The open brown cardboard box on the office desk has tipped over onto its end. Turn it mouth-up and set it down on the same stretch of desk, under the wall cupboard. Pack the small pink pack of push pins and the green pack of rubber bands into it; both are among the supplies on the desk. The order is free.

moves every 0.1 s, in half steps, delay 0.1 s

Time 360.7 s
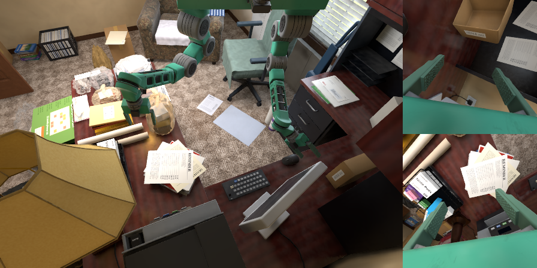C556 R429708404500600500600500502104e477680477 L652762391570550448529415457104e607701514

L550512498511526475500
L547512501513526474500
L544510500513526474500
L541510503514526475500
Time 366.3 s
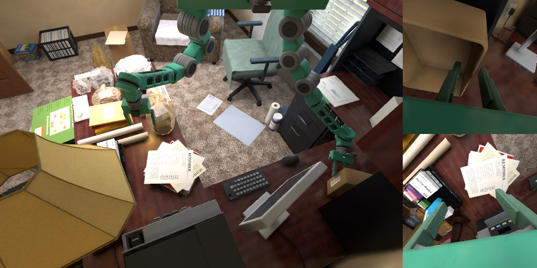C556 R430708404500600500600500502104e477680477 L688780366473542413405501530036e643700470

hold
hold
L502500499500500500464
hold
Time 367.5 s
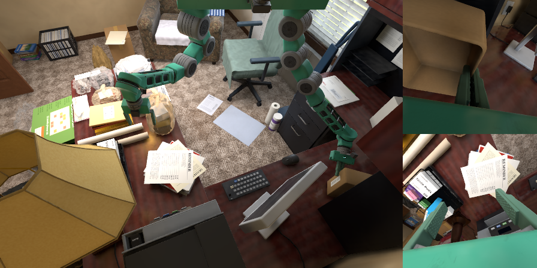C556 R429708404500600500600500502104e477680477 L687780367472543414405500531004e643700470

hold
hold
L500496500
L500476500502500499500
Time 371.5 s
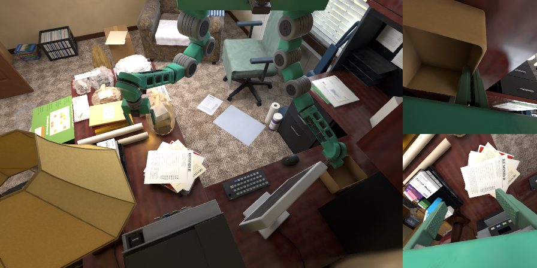C556 R429708404500600500600500502104e477680477 L696796399540591516463500593003e627702464

hold
hold
hold
hold
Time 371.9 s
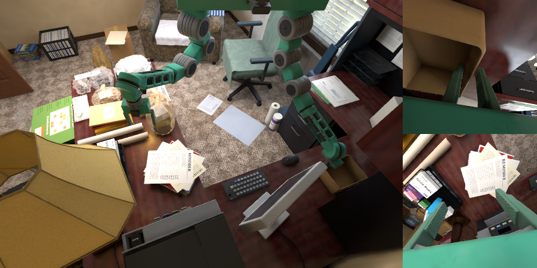C556 R429708404500600500600500502104e477680477 L696796399539591515463500593032e627702464

hold
hold
L496474498
L490444497
L482420496500504500500
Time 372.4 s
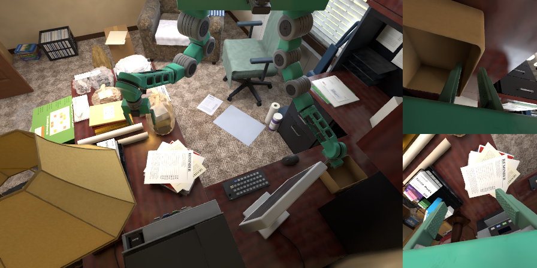C556 R429708404500600500600500502104e477680477 L695793399539591515463500593032e625702467

L472412498501508502500
L456422504503518505500
L441436510506528508500
L430450516507532510500
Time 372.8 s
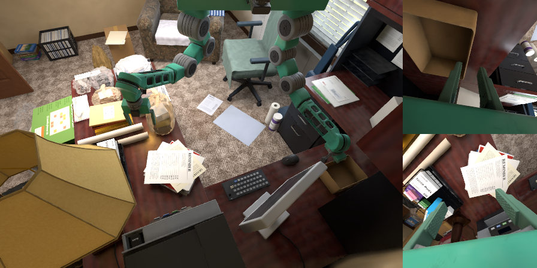C556 R429708404500600500600500502104e477680477 L687775399539591512473499596032e618703476

L430458516507534510540
L429460514506536508540
L427462515506536508540
L427464515507534510540
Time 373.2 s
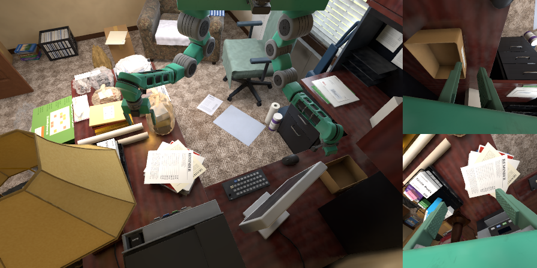C556 R429708404500600500600500502104e477680477 L672765402536593506499494600032e612703487

L428464512507534510540
L427466508505536511534
L424470507505536511500
L424472503507534510500
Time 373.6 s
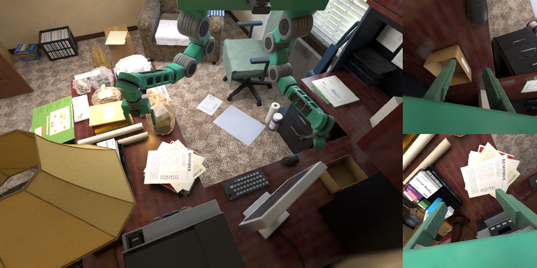C556 R429708404500600500600500502104e477680477 L656758405530595501526491596064e608701495

L423472499507534510500
L420474495505536511500
L420480495505536511500
L418482492507536510500
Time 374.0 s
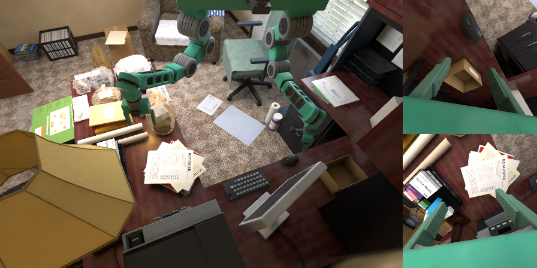C556 R429708404500600500600500502104e477680477 L639751404523597498551490586076e607700499

L416484489507536510500
L416484486505536511500
L416486486505534511500
L416486486504534509500
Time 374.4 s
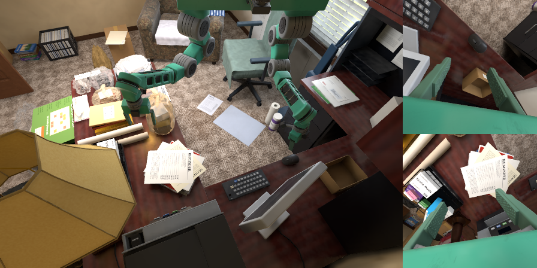C556 R429708404500600500600500502104e477680477 L621748402516599496572491569076e607698497

L415486484504536509500
L418486485507536510500
L418484485507534510500
L416484486505534511500
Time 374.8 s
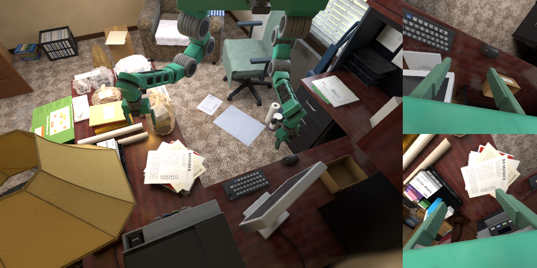C556 R429708404500600500600500502104e477680477 L603744398509600497588494547076e606696493

L417486488504534509500
L426488489504532509500
L437488488503526508500
L463492492502516506500
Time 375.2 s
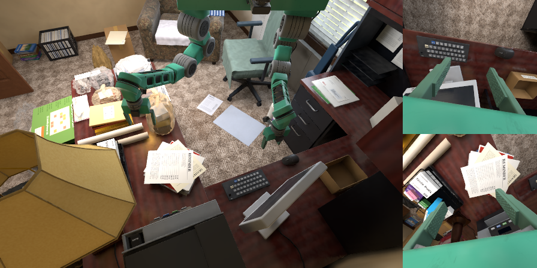C556 R429708404500600500600500502104e477680477 L585741396501600499598499522076e604695487

hold
hold
hold
L500500500
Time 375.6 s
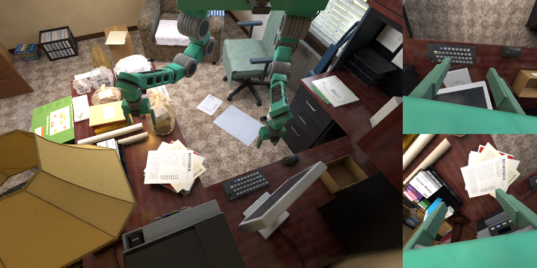C556 R429708404500600500600500502104e477680477 L583741395500600500598500519076e604694486

B501497498
B503491493
B506484488
B508477483
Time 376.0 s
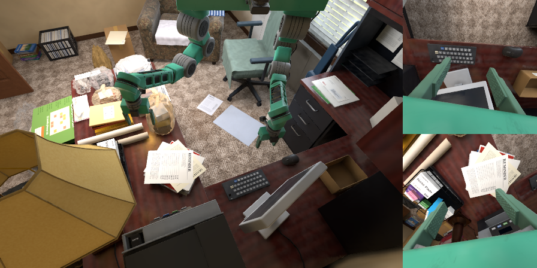C556 R426708405500600500600500501104e473680477 L580741394500600500598500518076e600694484

B510470479
B512465475
B513459470
B515454466
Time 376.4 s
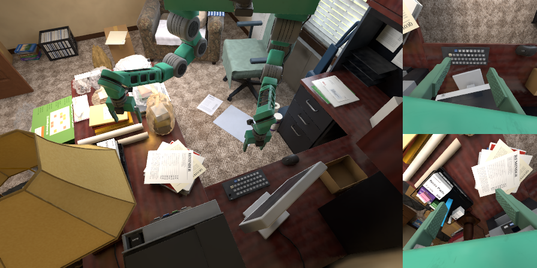C556 R406708409500600500600500494104e457680478 L558741387500600500599500511076e584694475

B516450463
B517446461
B518442458
B519438455
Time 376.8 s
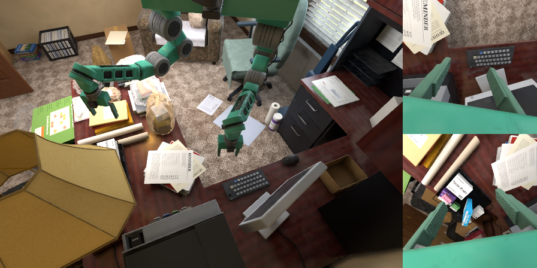C556 R374708419500600500598500482104e431680482 L523741380500600500600500499076e557694463

B520435453
B521433452
B521433451
B521432450
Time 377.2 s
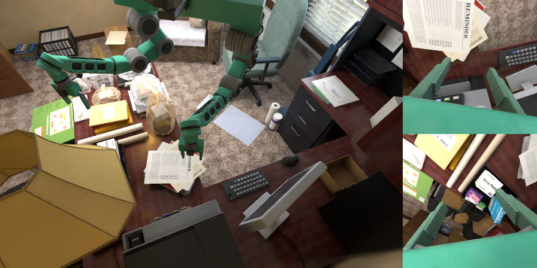C556 R330708439500600500594500466104e401680490 L471741376500600500599500483076e523694453

B521432450
B520434452
B520434452
B519436453
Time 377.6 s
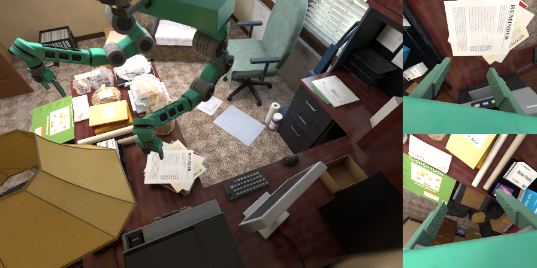C556 R299708460500600500589500454104e372680504 L430741379500600500595500470076e487694449

B519439455
B518443459
B517447462
B516451464
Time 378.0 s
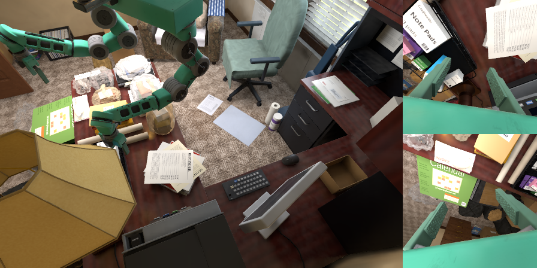C556 R269708486500600500582500443104e349680519 L388741388500600500591500457076e455694449

B514456468
B513461471
B511467476
B509473480
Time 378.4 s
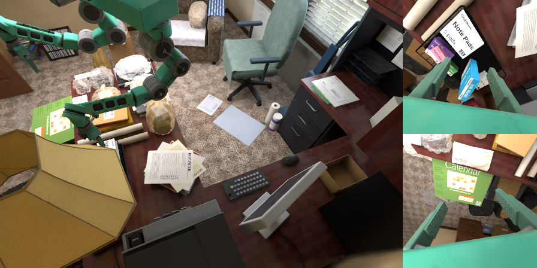C556 R251708507500600500576500435104e334680531 L360741398500600500586500449076e434694452

B507480485
B505487490
B502493495
hold
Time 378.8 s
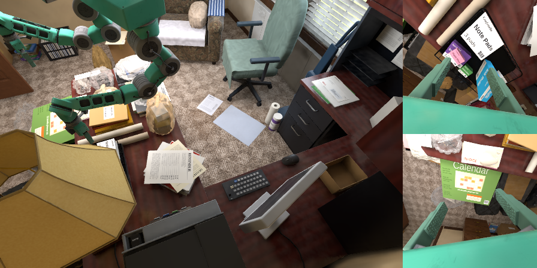C556 R243708516500600500573500432104e329680535 L348741402500600500584500445076e426694453

hold
hold
hold
hold
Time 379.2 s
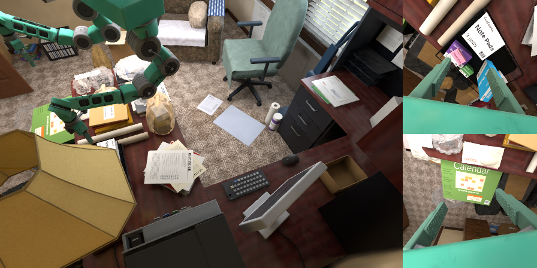C556 R244708516500600500573500432104e329680535 L348741403500600500584500445076e426694453

L485508479500512500500
L470518458500524500500
L458524441500532500500
L457526437500536500500
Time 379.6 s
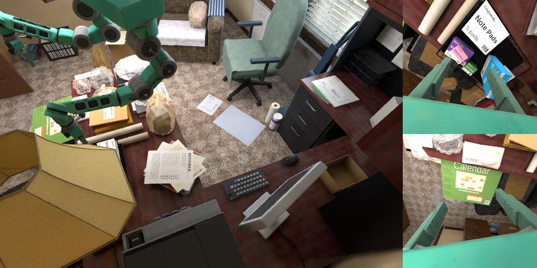C556 R243708516500600500573500432104e329680535 L342744395500600500575500433076e419695448

L455526434500536500500
L454530432498536501500
L456542435498536501500
L461556439498536501500
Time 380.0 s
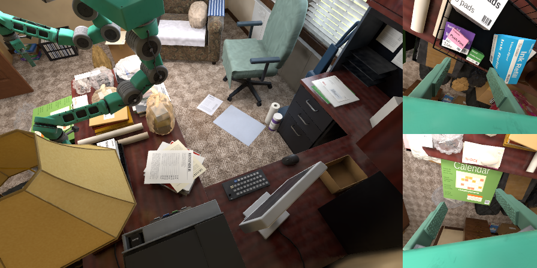C556 R243708516500600500573500432104e329680535 L333751381501600501554500416076e408694438

L474576453498530501500
L487590468498522501500
L497586482498514501500
L499566488498508501500
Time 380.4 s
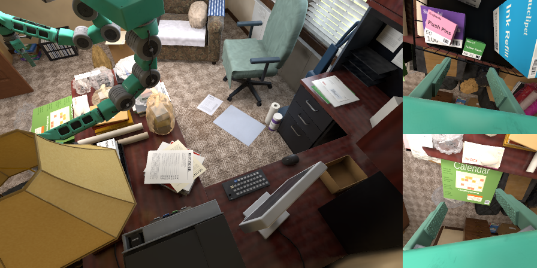C556 R243708516500600500573500432104e329680535 L329769373501600501538500408076e402695432

L498538494498504501500
hold
L500502500
hold
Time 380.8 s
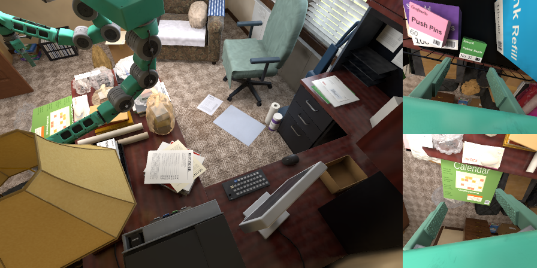C556 R243708516500600500573500432104e329680535 L329773372500600500537500407076e401695431

hold
hold
L500522497501502502500
L499546496
L500550497
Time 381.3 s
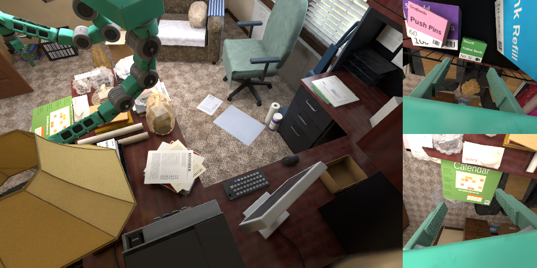C556 R243708516500600500573500432104e329680535 L329777372500600500536500407076e401696430

L499540498
L500534500
L500532500
L500528500
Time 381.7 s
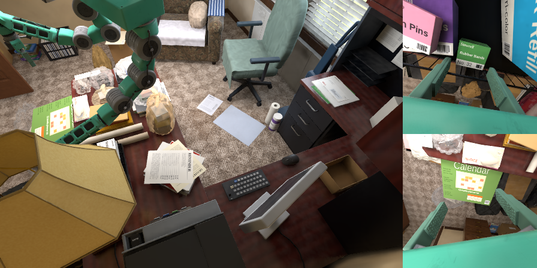C556 R243708516500600500573500432104e329680535 L329786372500600501536501407076e399696429

L500526500
L500518500
hold
hold
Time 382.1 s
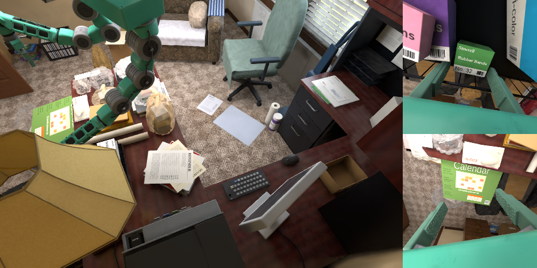C556 R243708516500600500573500432104e329680535 L329790372500600500536500407076e398696428

hold
L500500500500500500460
L500500500500500500460
L500500500500500500460
hold
L500500500500500500460
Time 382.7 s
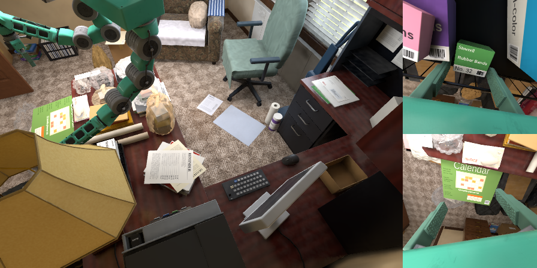C556 R243708516500600500573500432104e329680535 L329790372500600500536500407068e398696428

L500500500500500500460
L500500500500500500460
L500500500500500500490
L500498500500500500490
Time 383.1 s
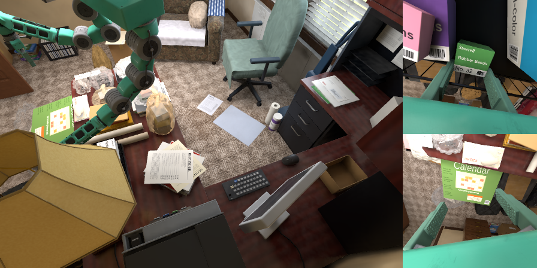C556 R243708516500600500573500432104e329680535 L329790372500600500536500407058e398696428

L500498500500500500490
R511504487500498500470 L500484500
R526512464500492500500 L503458500
R543520443500486500500 L506430501
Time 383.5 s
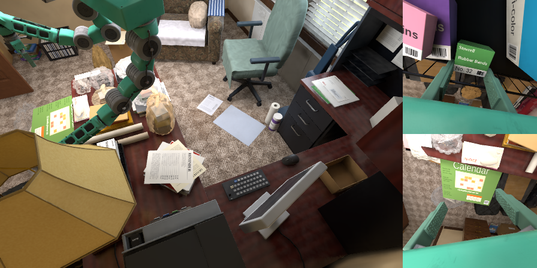C556 R246709513500600500575500434104e331682535 L329786372499600500536500407058e400696430

R552524428500484500500 L509410506
R557526422499482498500 L517400513
R562526419499482498500 L526398523
R562528419500482500500 L536404533e538504532
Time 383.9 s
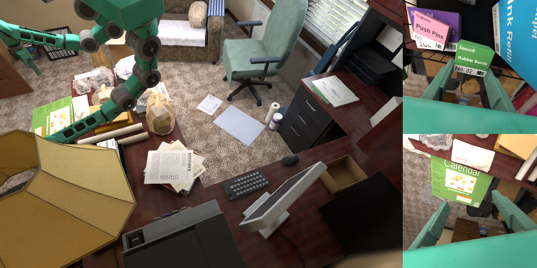C556 R258714496500600500583500444080e337687534 L333765375499600500536500407058e406696435

R561528420500482500500 L541408537e538502532
R561526420499482498500e518512497 L546412536e539500531
R560524418499482498500e515506497 L554416535502502499500e542496531
R560528418499482498500 L570430533502504499500e549494534
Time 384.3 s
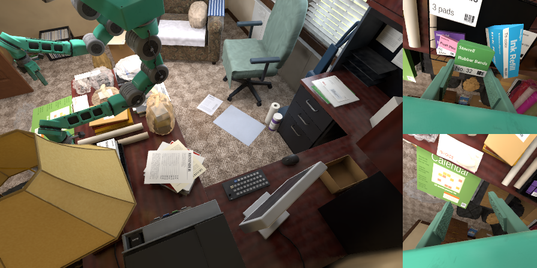C556 R272720479500600501590500456074e341690533 L343746383499600499535500406058e415697443

R560526418497482500500e507506493 L584446528502506499500e530498521
R561526420498480501500 L596464525502506499500
R561526420500482500500 L604482519502508499500
R562526419499482498500 L609494515500510497500
